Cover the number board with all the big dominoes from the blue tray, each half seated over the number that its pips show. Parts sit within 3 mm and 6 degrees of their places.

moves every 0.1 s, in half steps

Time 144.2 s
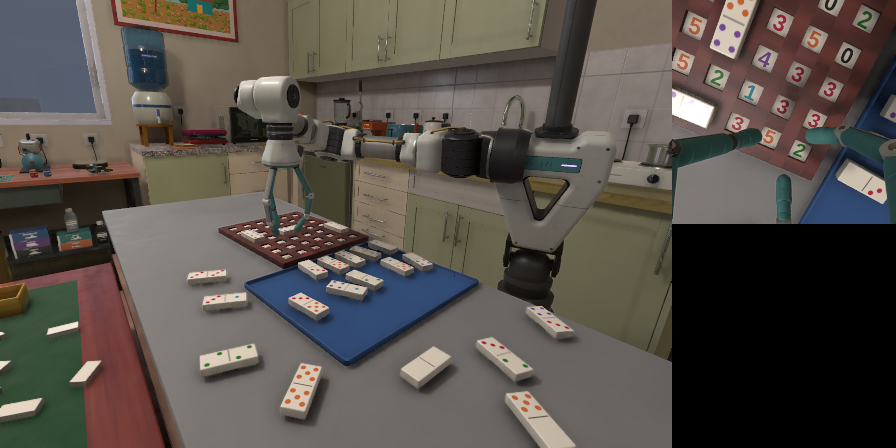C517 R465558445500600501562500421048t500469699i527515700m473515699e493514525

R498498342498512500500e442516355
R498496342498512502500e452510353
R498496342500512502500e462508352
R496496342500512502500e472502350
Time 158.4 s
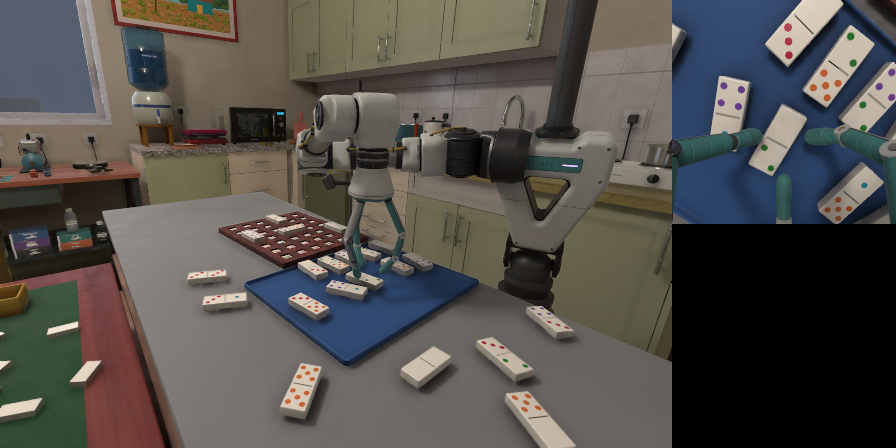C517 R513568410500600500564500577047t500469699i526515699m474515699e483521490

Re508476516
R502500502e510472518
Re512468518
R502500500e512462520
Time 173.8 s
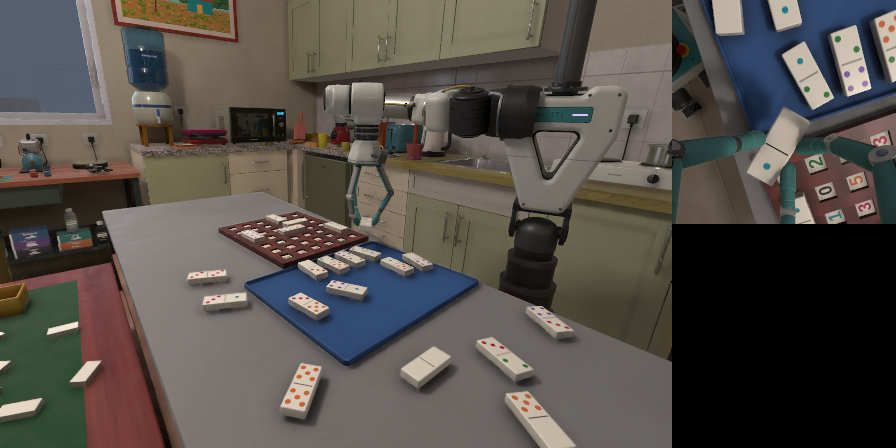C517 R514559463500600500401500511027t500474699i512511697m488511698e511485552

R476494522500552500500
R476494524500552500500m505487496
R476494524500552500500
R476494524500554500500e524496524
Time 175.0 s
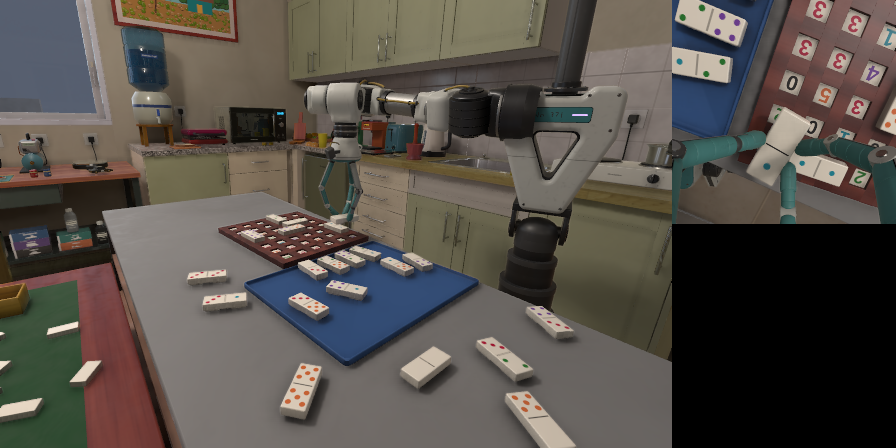C517 R501558474500600499447501585026t500474699i511512697m488512697e520481561

R476498522500552500500e516500514
R476498524500552500500e516498512
R476500524500554500500e516496512
R476498524500554502500e516496512
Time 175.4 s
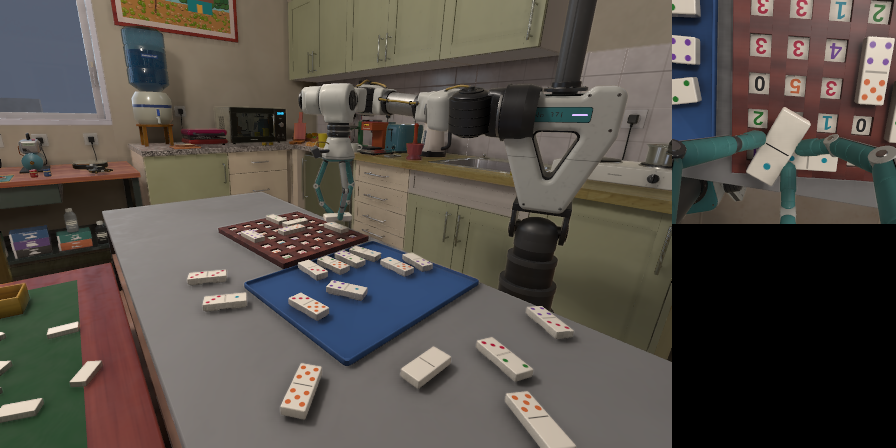C517 R496559477500600499474501596026t500474699i511512697m488512697e523481563

R476498524500554502500
R478498524500552502500
R478500524500552500500
R476502524500552500500
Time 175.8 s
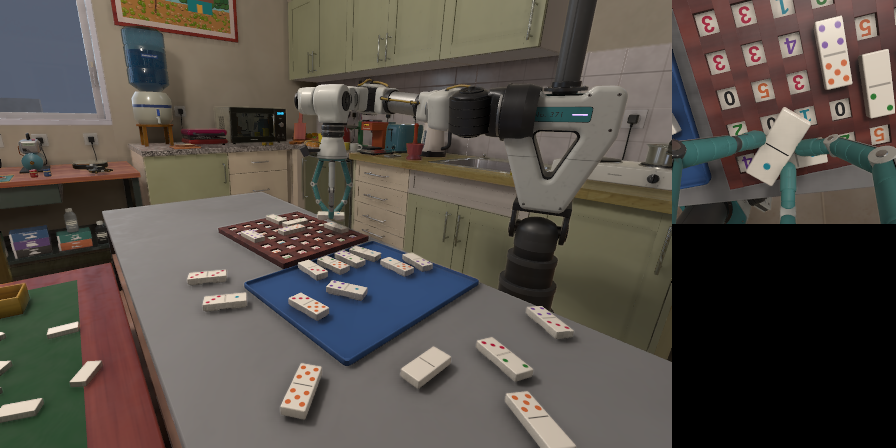C517 R492559481500600499502501600026t500474699i511512697m488512697e525480564

R476502524500552500500
R476502522500552500500
R476504522500554500500
R478506522500554500500e508500506
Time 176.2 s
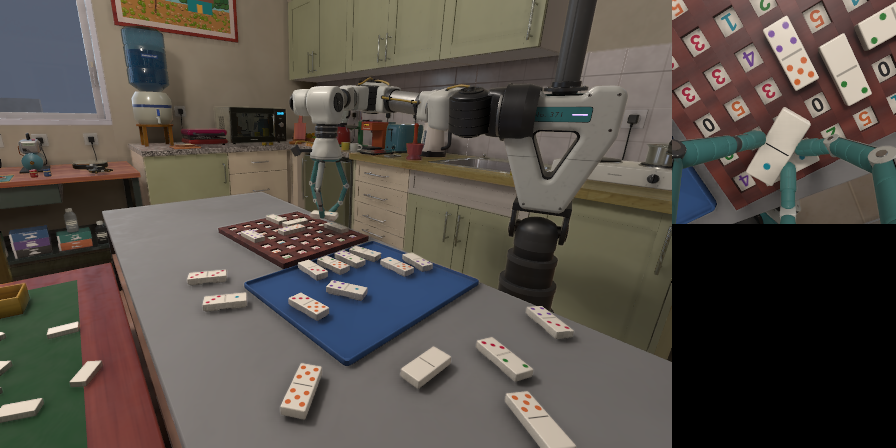C517 R489560484500600499527501596026t500474699i511512697m488512697e526478565

R478508524500554500500e508504506
R478508522500552502500
R480510522500552502500
R482514518500548502500
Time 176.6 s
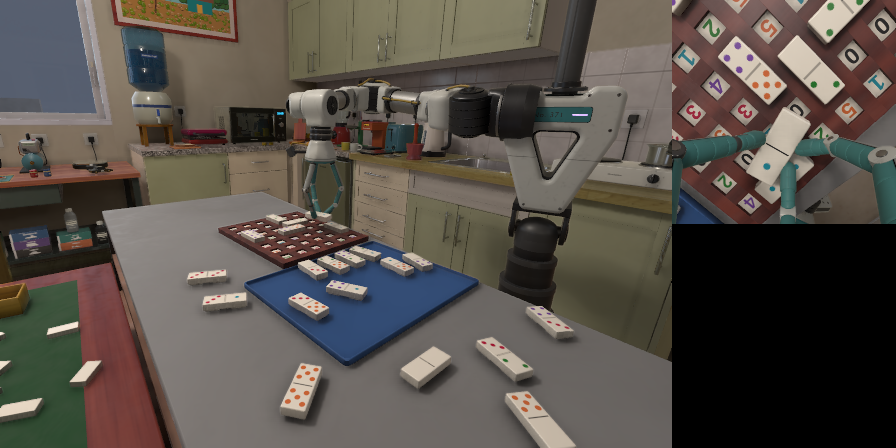C517 R484562488499600499556501583026t500474699i511512697m488512697e528479566

R488516514500542500500
R492516508502534500500
R496512504500526500500
R500506502500516500500
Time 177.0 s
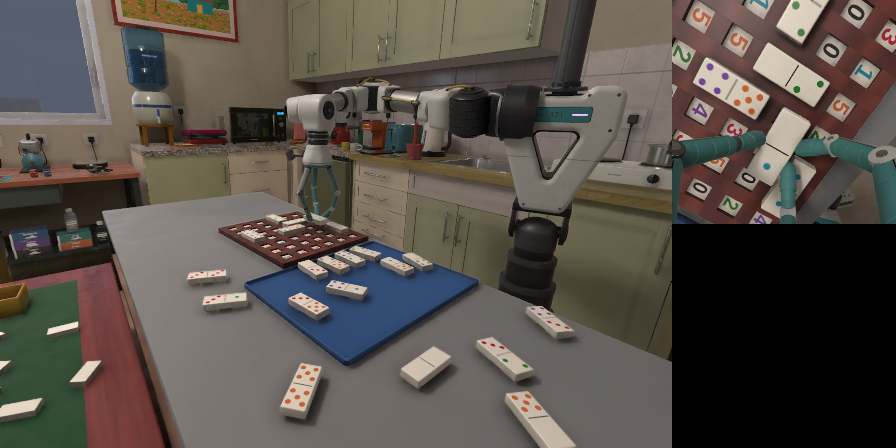C517 R483565490500600500571500571026t500474699i511512697m488512697e528478566

hold
hold
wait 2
R502508496
R502518494
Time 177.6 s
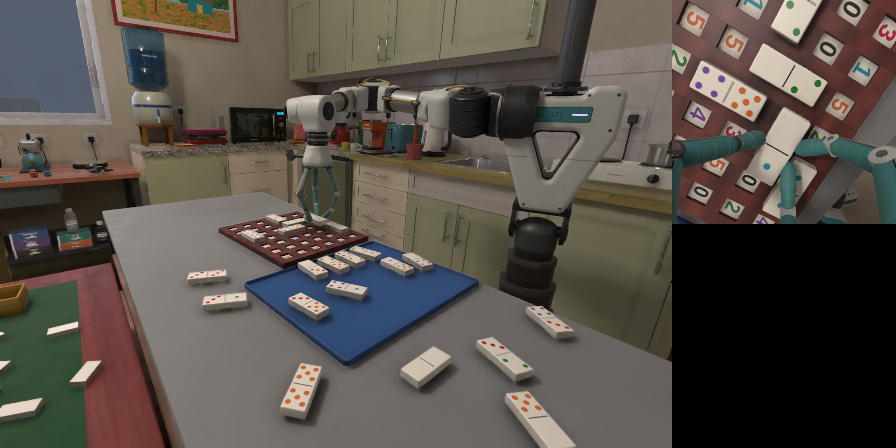C517 R483565490500600500572500569026t500474699i511512697m488512697e528478566

R500524494500502500500
R500524496
R502520498
R504514500
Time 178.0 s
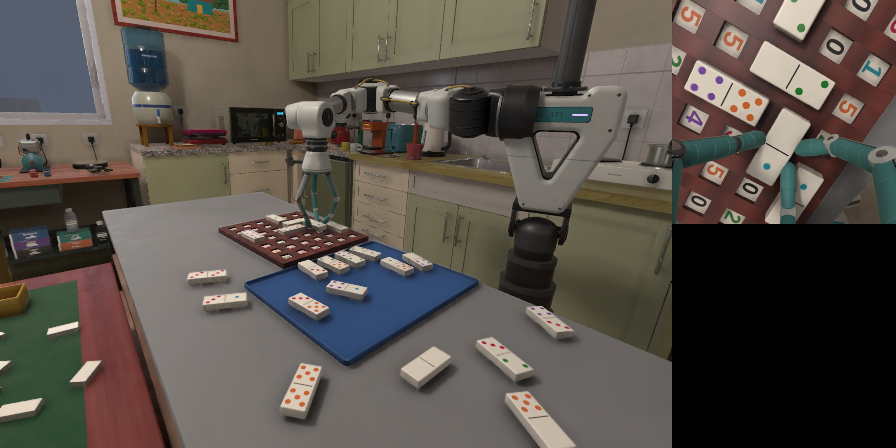C517 R482569489500600500573500569026t500474699i511512697m488512697e526478565

R504508500
hold
hold
Rt500512497i494492497m506492497
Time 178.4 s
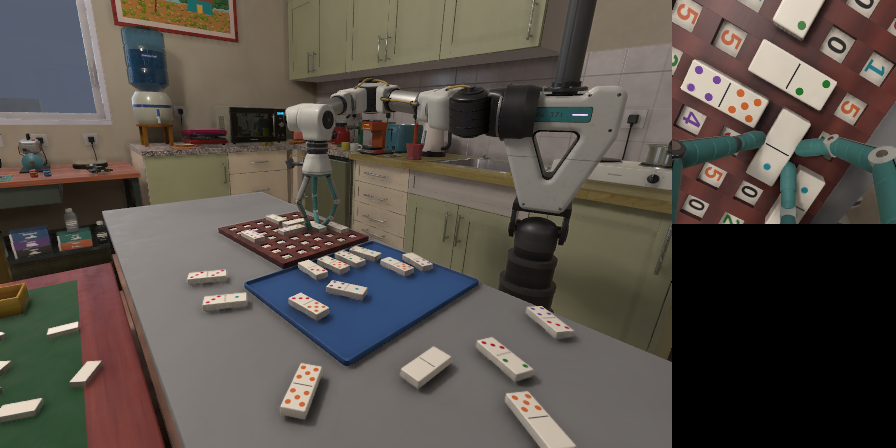C517 R482570489500600500573501569026t500474699i511512697m488512697e526478565

R502498500t500504499i498497499m502497499
R502496500t500499500i501500500m499500500
Rt500499500i501501500m499501500
R502490500t500498500i502501500m498501500
R504482500t500498500i502501500m498501500
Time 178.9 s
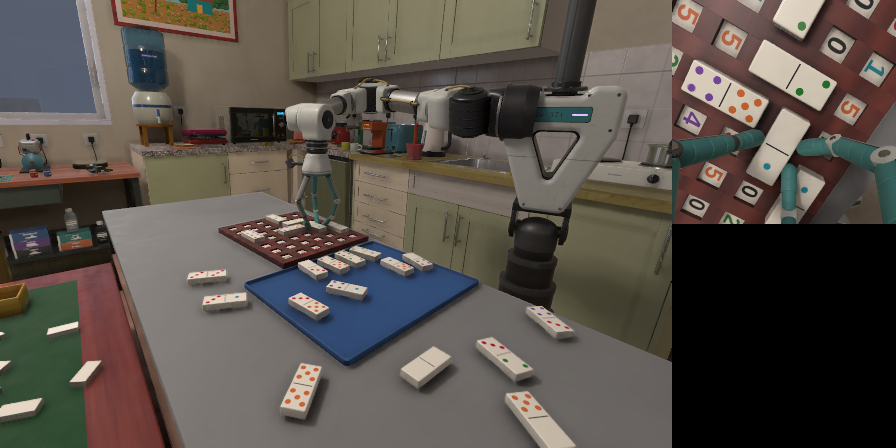C517 R482570489500600500573500569031t500471699i513514698m487514698e526478565

R506466496500498500500t500495500i507502500m493502500e502506502
R512450488i510502501m490502501
R528444466500494500500t500499500i510501501m491501501
R547446439500492500500t500502500i507501501m494500501
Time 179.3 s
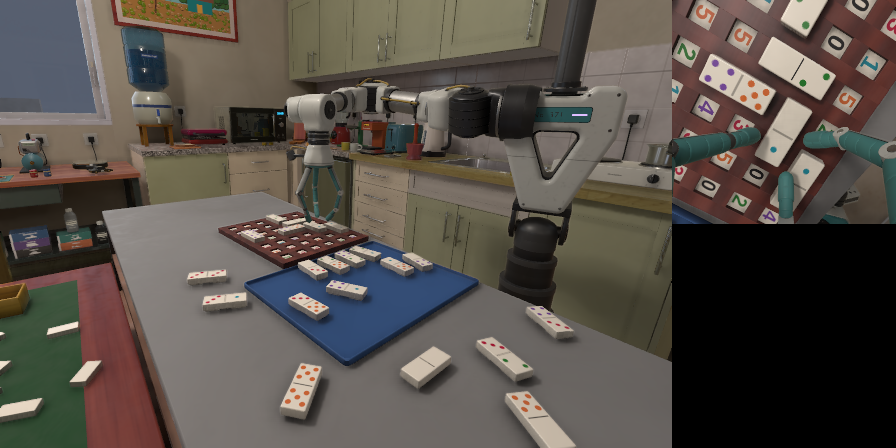C517 R484563486500600500572500570045t500468699i523515698m477515698e526479565

R569458411500490500500i503500501m497500501
R583470393502488500500i502500501m498500501e437522451
R591484385500488500500e427530435
R593492381500486500500m499500500e419538423
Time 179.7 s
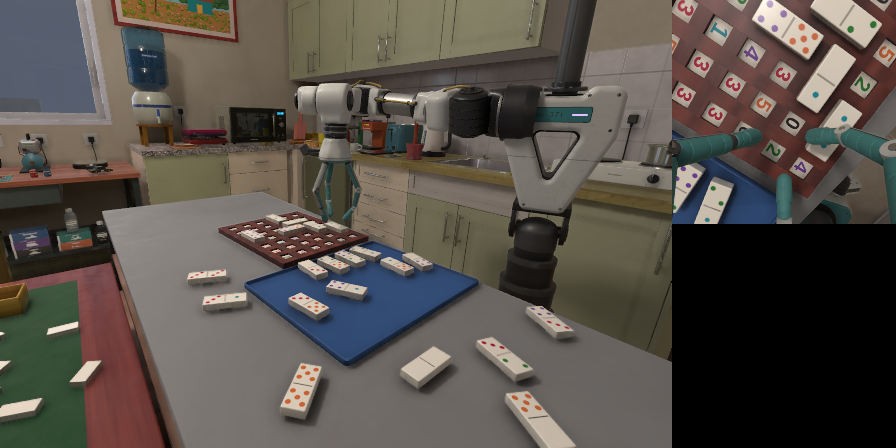C517 R496559470500600500567500574047t500470699i526515699m474515699e518481558

R593502381500488500500
R591510383500488500500
R583520391500488500500
R571532409500490500500
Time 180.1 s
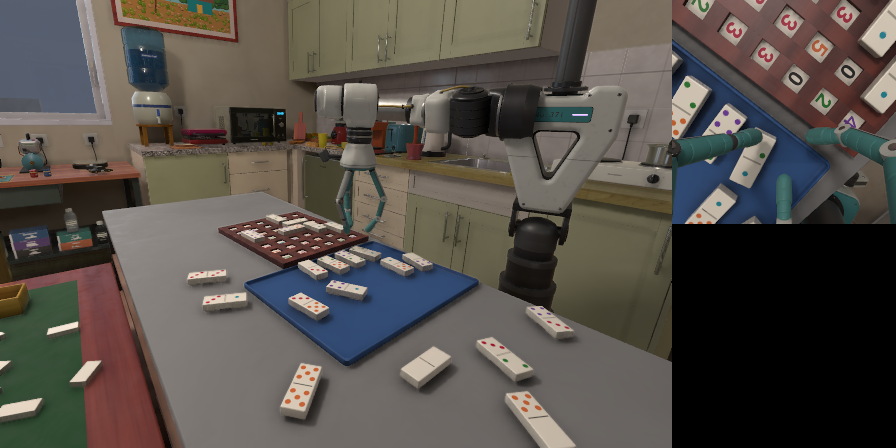C517 R510561452499600501562500578048t500470699i526515699m474515699e504488543

R553538435500492500500
R536540460500494500500
R520530480
hold
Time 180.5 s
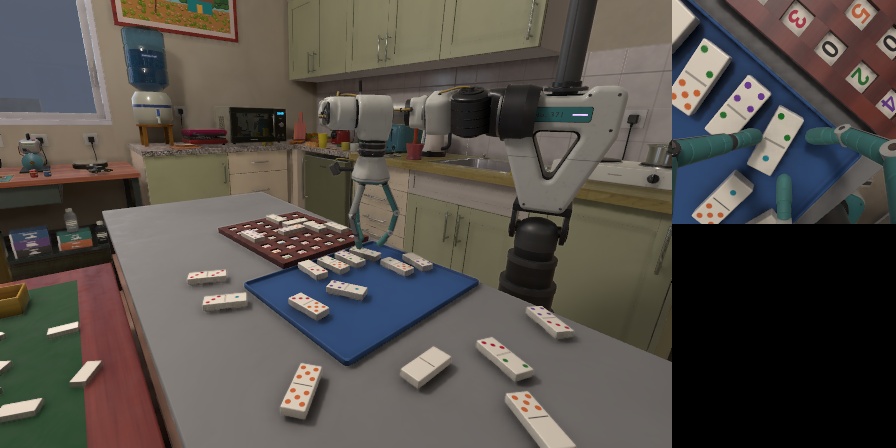C517 R515567446499600501559500580048t500470699i526515699m474515699e498492532

hold
hold
hold
R502508500
R502518498
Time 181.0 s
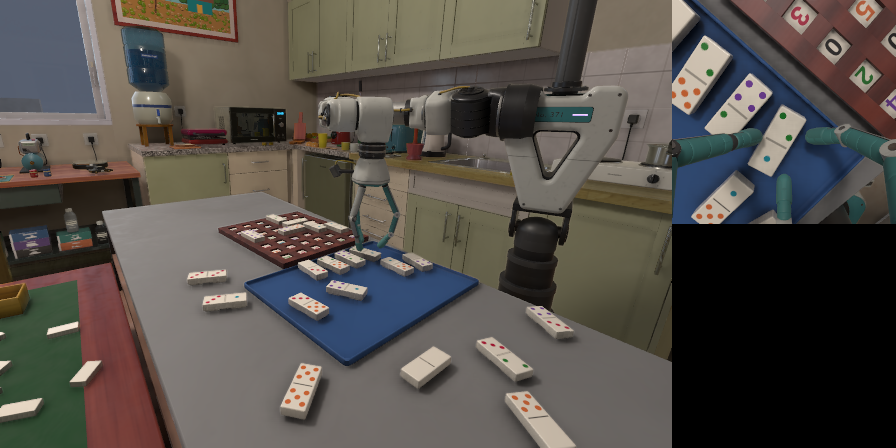C517 R515568445499600501559500581048t500470699i526515699m474515699e498492532

R502522498
R502520498
R502512498
hold
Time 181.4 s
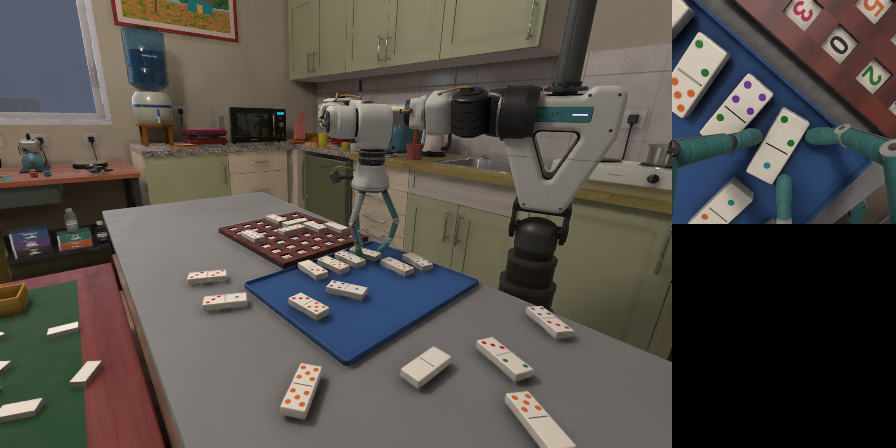C517 R515571445500600501559500581048t500470699i526515699m474515699e498493531

hold
hold
hold
R504500500t500504500i496498500m504498500
hold
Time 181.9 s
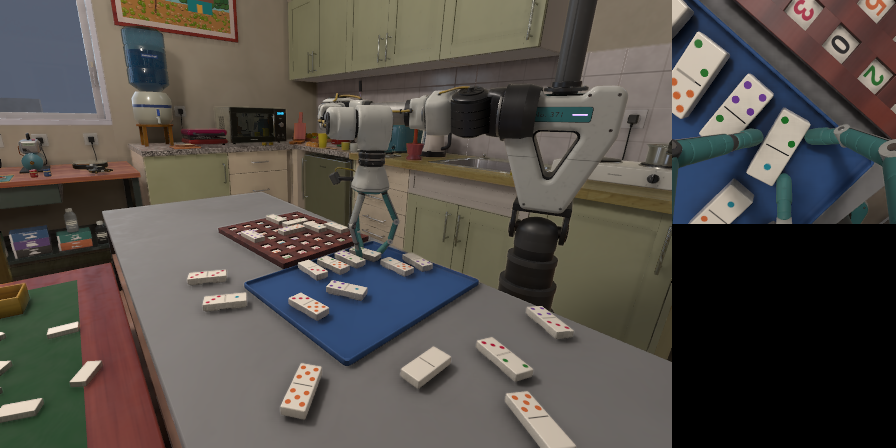C517 R515572445500600501559500580044t500472699i525514699m476514699e498493531

Rt500504500i496497500m504498500
Rt500499500i496497500m504497500
Ri496497500
Ri501500500m504497500
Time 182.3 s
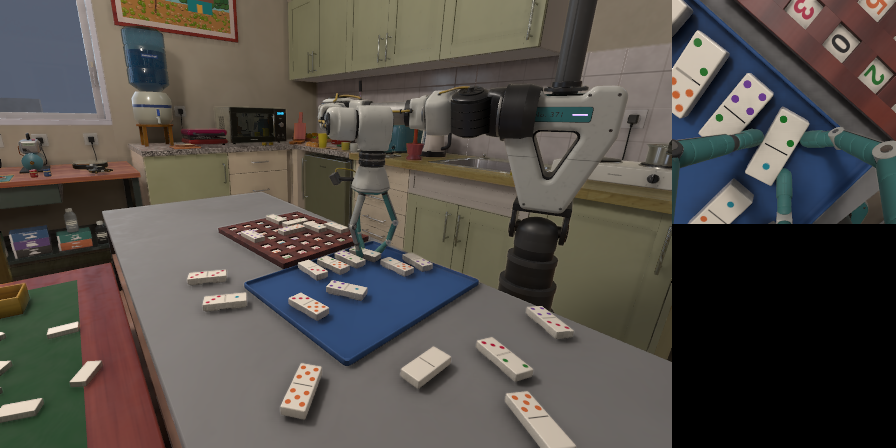C517 R515572445500600501559500581038t500471699i520512700m479512699e498493531

Ri502501500m504497500
Rm504497500
R502494500t500502500i496497499m503498499
R502488500t500508498i489493497m508495497
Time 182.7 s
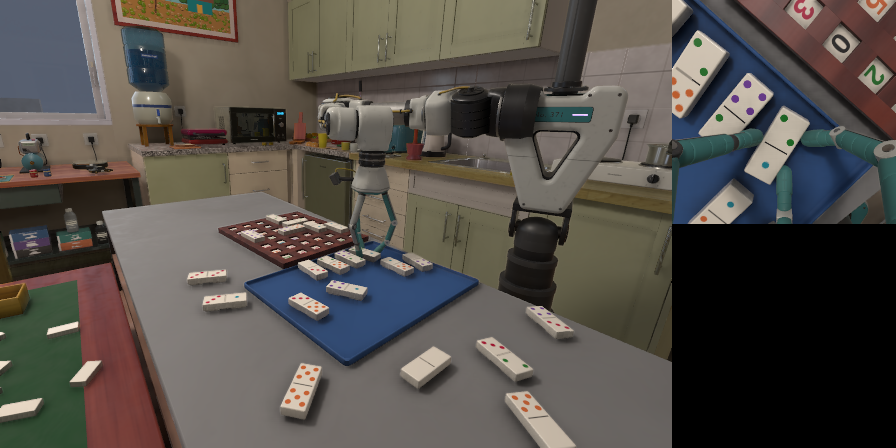C517 R515572445500600501559500581036t500471699i521512699m482511700e498493531

R502472500t500514497i483490495m514491495
R498456502t500515496i485491495m514490494
R482442510498502500500t500516496i489491496m512489495
R456436521500504500500t500517495i494490497m507488496
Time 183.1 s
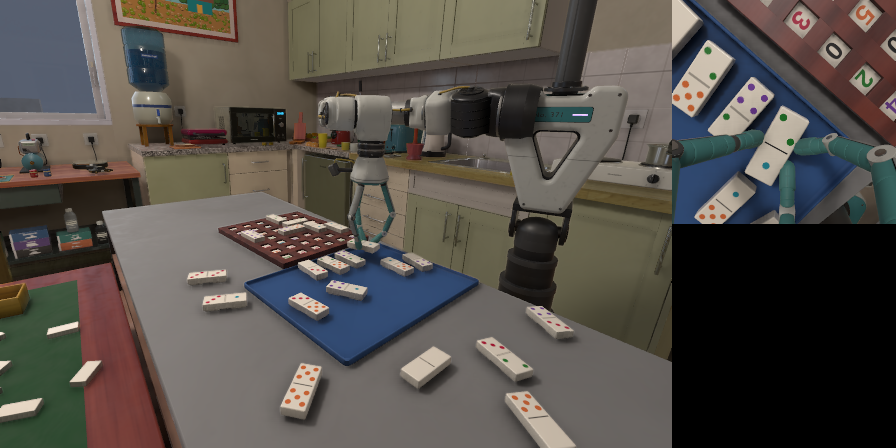C517 R514566445499600500560500580026t500472699i512510697m489510697e498492532

R424442533500508500500t500515497i495490498
R398454541500510500500i496489498m506487497
R383470549500510500500
R373482554500510500500t500515496i496489497m504486497
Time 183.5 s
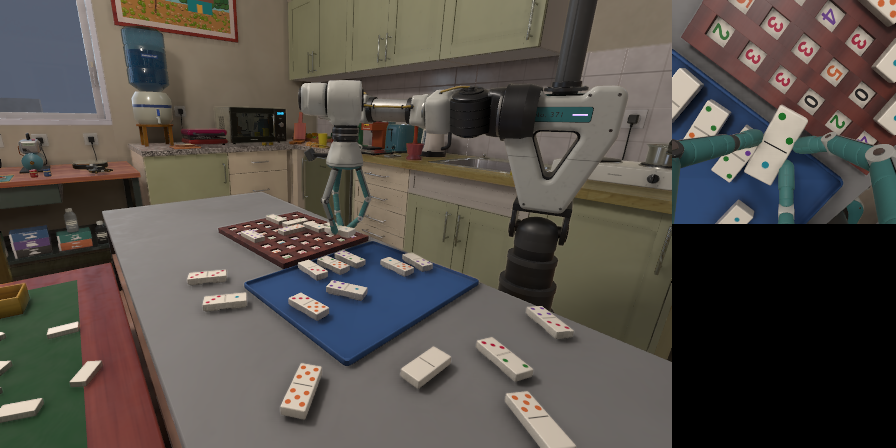C517 R498559451500600500564500577026t500471699i512509698m489509698e502489539

R371490556500510500500
R369496556500510502500
R369500556500512502500t500517496i498490498m503487497e512496518
R373506554500512502500e506504510
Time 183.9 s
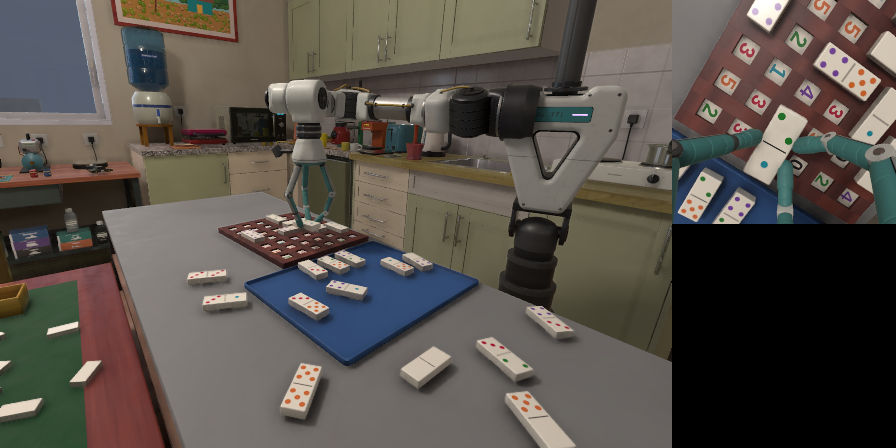C517 R480559459501600500567499574026t500471699i512508698m488508698e505486544

R383512549500510502500
R398520541500508502500i499489498m502487497
R426526531500506502500
R452530521500506502500
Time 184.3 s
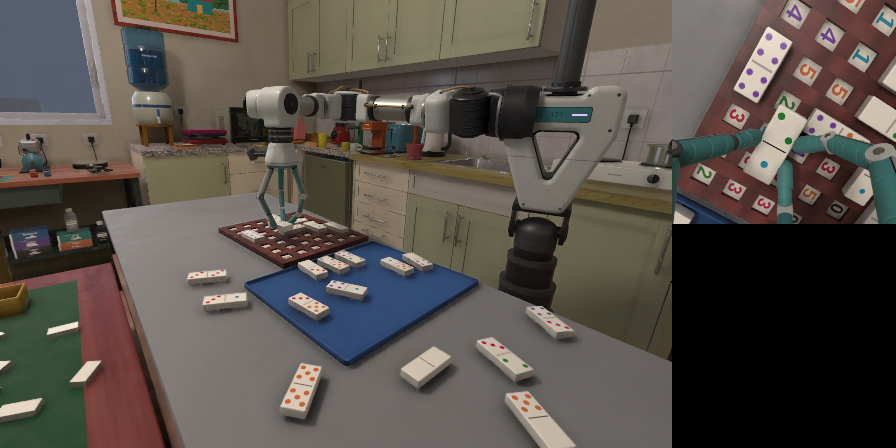C517 R461562466501600500571499570026t500471699i513508698m488508698e505487544

R476522512
R490512506
hold
R502498500500500502500
